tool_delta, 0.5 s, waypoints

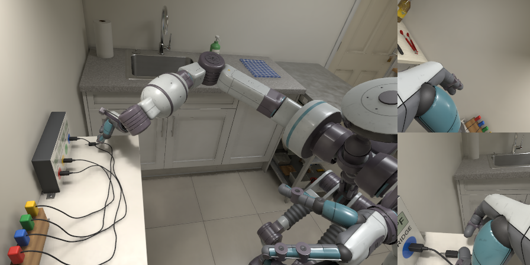R -306 655 775, -59 81 -7, -11 1 99, 10, tips 24 36 133, 26 80 135, 9 54 92. L 197 359 251, -88 21 42, 42 -5 91, 119, tips 21 14 152, 30 -130 154, 6 -130 154. Base. Camera 1612, 9 60 80, 99 -14 0

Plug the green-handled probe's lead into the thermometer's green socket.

R499502512500500500499t499499500i500500500m500500500 L500499500500500500500 B500500500
